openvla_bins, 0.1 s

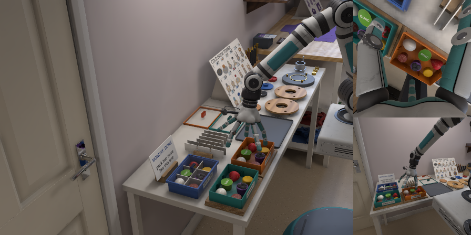R 276 96 1643, -9 95 31, 79 -12 61, 158, tips 0 -90 147, 113 -37 129, 53 73 147, -52 72 147, -112 -36 130. Base. Camera 988, -6 -88 -47

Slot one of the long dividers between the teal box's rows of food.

122 128 131 128 128 128 243 128 131 128 128 128 128 126 126 128 130 126 129 128 128 128 128 128 128
